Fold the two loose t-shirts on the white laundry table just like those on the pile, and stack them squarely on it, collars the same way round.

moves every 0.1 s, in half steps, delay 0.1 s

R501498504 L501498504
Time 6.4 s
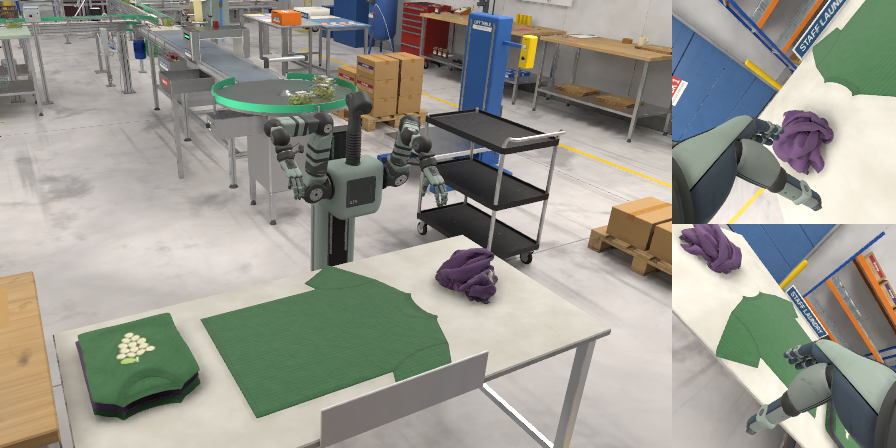C526 R471714758500600500548500412081t513490603i518589604m503590605r489590602e493670827 L595720760500600499452500588081t513510603i518411604m503411605r489410602e583678853

R501496504 L501496504
R501488502e501490497 L501488502e501490497
R501476502e501476497 L501476502e501478497
R501464504e501464497 L499466503e501466497
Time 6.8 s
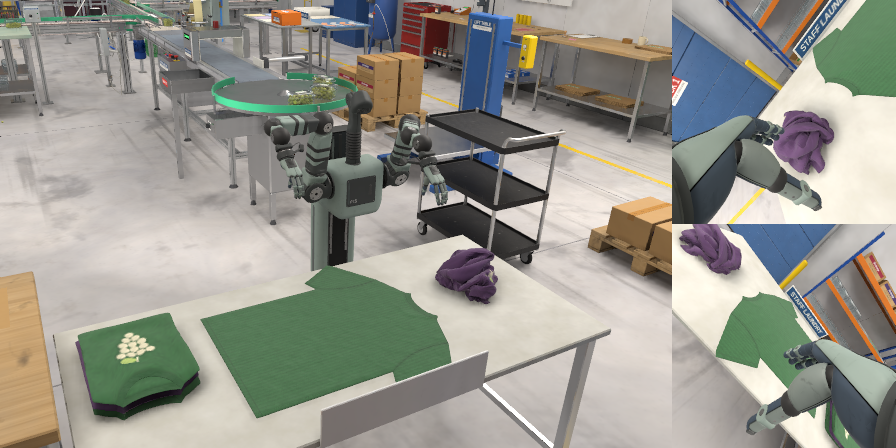C526 R472712758500600500548500412081t513490603i518589604m503590605r489590602e493669827 L595718759500600500452500588081t513510603i518411604m503411605r489410602e583677853

R501456504e500460500 L500458504e499460498
R500446504e496456501 L501448504e497458499
R500444504e494456500 L501444504e497458497
R501450502e497456499 L501450502e499458496
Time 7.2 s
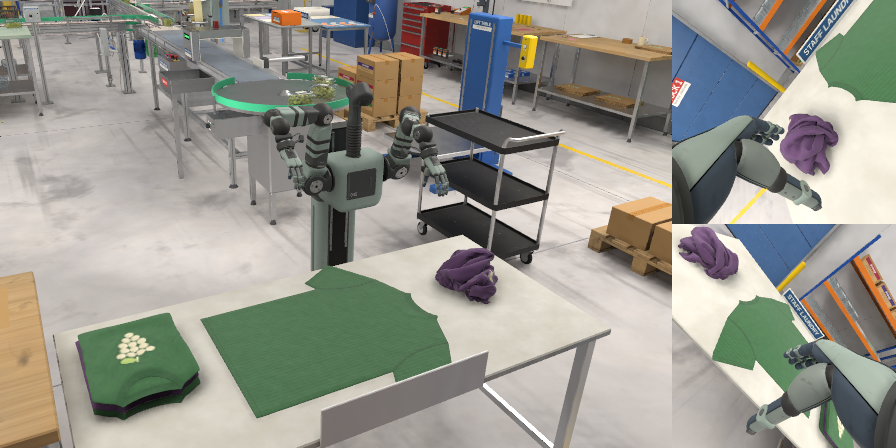C526 R471702758500600500548500412081t513490603i518589604m503590605r489590602e493661827 L595708760500600500452500588081t513510603i518411604m503411605r489410602e582669853

R501456502e501456497 L501456502e501458497
R501458502e501458497 L501458504e501458497
R501456504e502458499 L501456504e502458499
R501454504e502458499 L501456504e499458498
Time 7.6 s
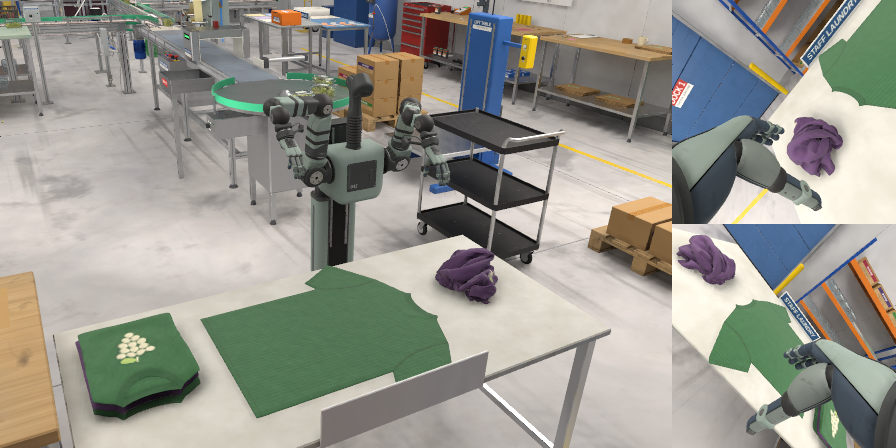C526 R471693758500600500548500412081t513490603i518589604m503590605r489590602e492652827 L595699760500600500452500588081t513510603i518411604m503411605r489410602e582660853

R501454504e500458500 L501454504e499458498
R501458504e501458497 L500458504e501458497
R501458504e501458497 L499458503e501458497
R501456504e501458497 L501458502e501458497
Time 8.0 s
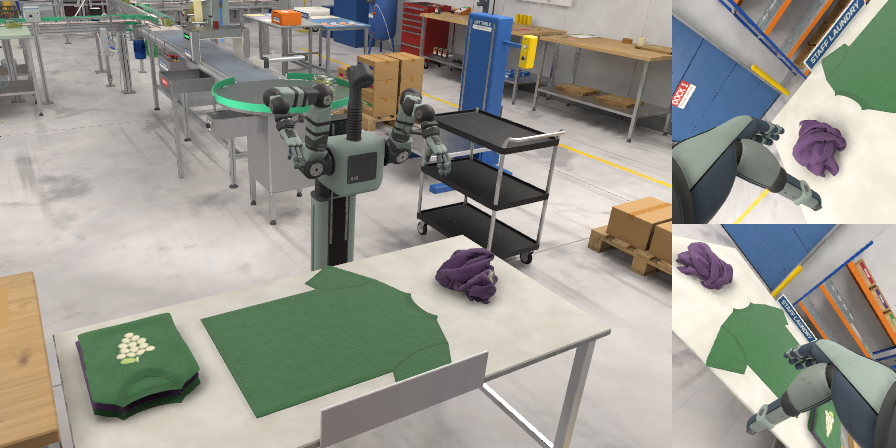C526 R472684758500600500548500412081t513490603i518589604m503590605r489590602e492643828 L594690760500600500452500588081t513510603i518411604m503411605r489410602e582651853

R501456502e501458497 L501458504e501458497
R501456502e501458497 L501456504e501458497
R501456504e501458497 L501456504e501458497
R500454504e500458500 L501456504e499458498
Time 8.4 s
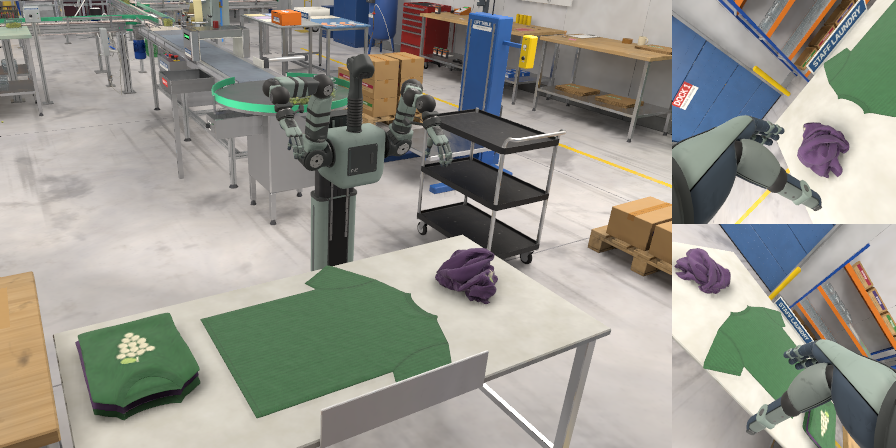C526 R472675758500600500548500412081t513490603i518589604m503590605r489590602e492634827 L595681760500600500452500588081t513510603i518411604m503411605r489410602e582642853

R500456504e500458500 L501456504e501458497
R501458504e503458497 L501458504e501458497
R501466504e507460495 L500466504e504458499
R501474504e507466495 L501476504e506466498
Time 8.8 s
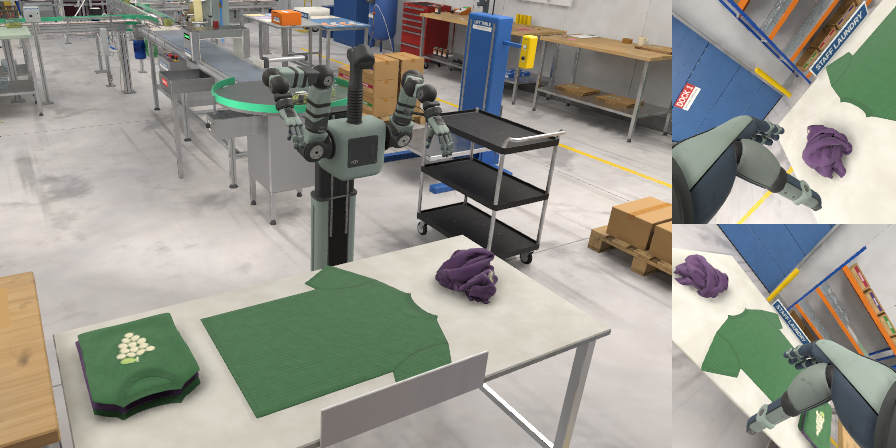C526 R471666758500600500548500412081t513490603i518589604m503590605r489590602e492625827 L595672760500600500452500588081t513510603i518411604m503411605r489410602e582632853

L501486502
hold
R501498502
hold
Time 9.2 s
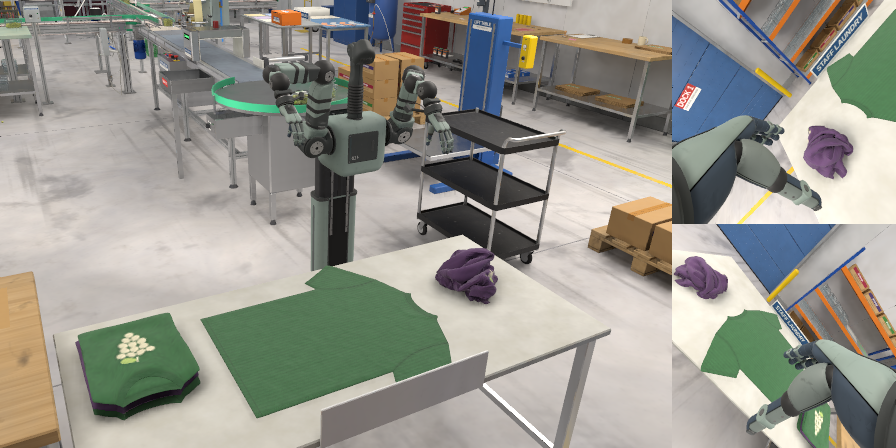C526 R472664758500600500548500412081t513490603i518589604m503590605r489590602e493620827 L594670759499600500452500588081t513510603i518411604m503411605r489410602e583628853

hold
hold
B501498500
B502494500
B504487500
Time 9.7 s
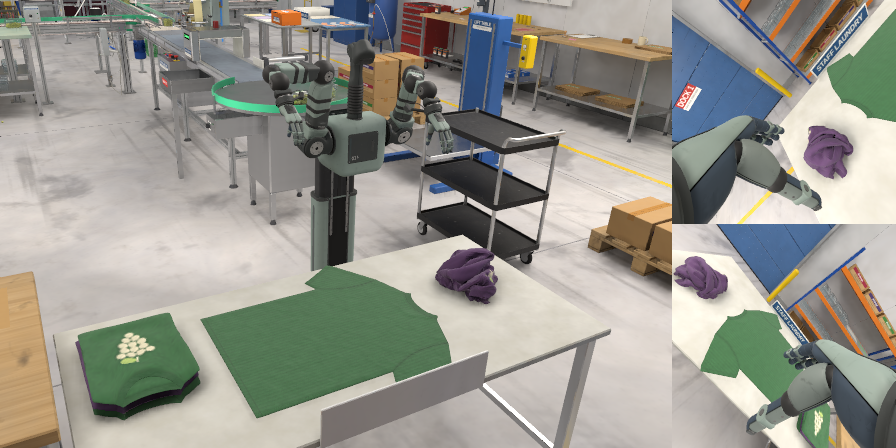C526 R471664758500600500548500412081t513490603i518589604m503590605r489590602e493620827 L594670759500600500452500588081t513510603i518411604m503411605r489410602e583628853

B506481500
B508475500
B509469500
B511463500
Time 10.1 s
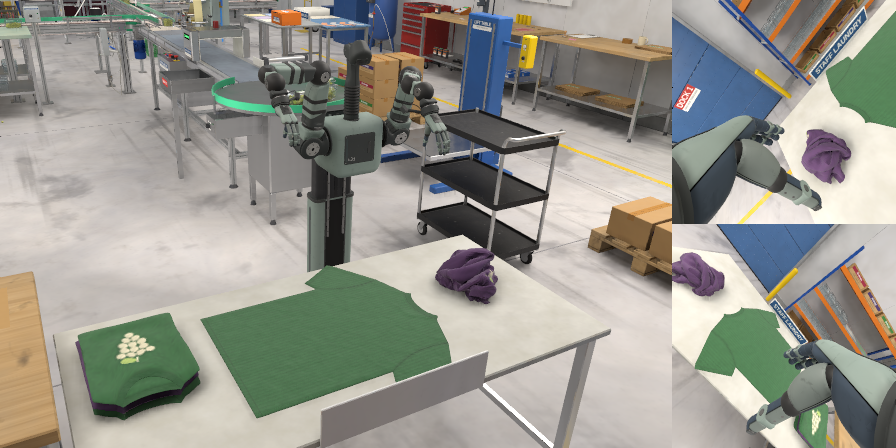C526 R467663752500600500548500412081t513490603i518589604m503590605r489590602e488620821 L590670754499600499452500588081t513510603i518411604m503411605r489410602e577628847

B513459499
B514455499
B515450500
B517445500
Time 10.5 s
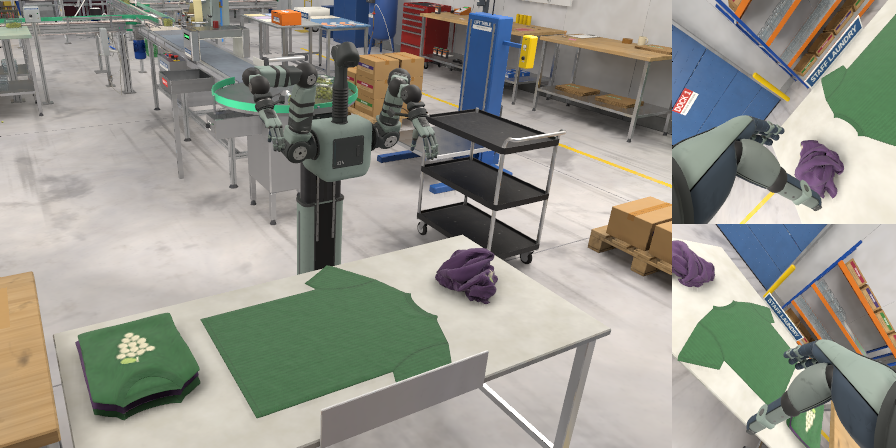C526 R454664740500600500548500412081t513490603i518589604m503590605r489590602e475620809 L577670741499600499452500588081t513510603i518411604m503411605r489410602e565628834

B518443500
B519440499
B519437499
B519435499
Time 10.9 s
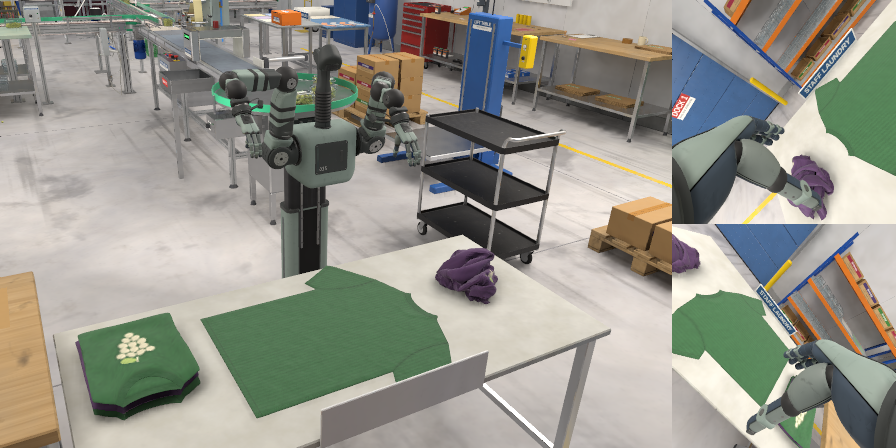C526 R436664721500600500548500412081t513490603i518589604m503590605r489590602e458620790 L559670723499600500452500588081t513510603i518411604m503411605r489410602e547628816

B520435500
B521434500
B521433500
B520434500
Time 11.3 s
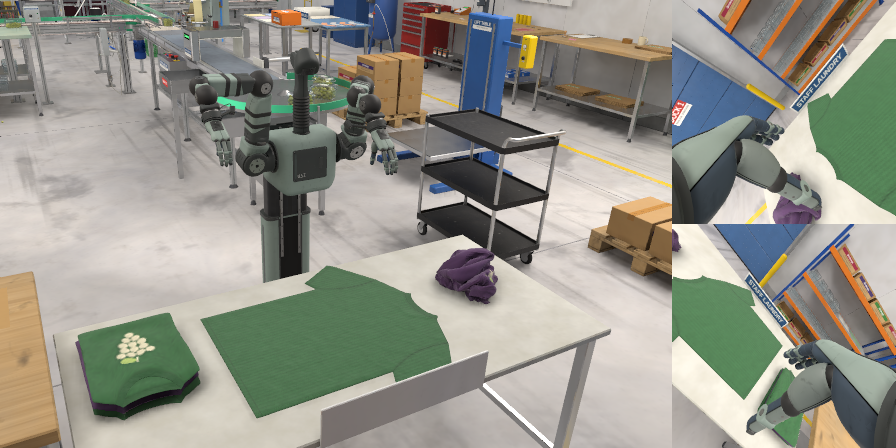C526 R415664701500600500548500412081t513490603i518589604m503590605r489590602e437620770 L538670702500600499452500588081t513510603i518411604m503411605r489410602e527628796

B520435499
B519437499
L503498507 B519439499
B518443500
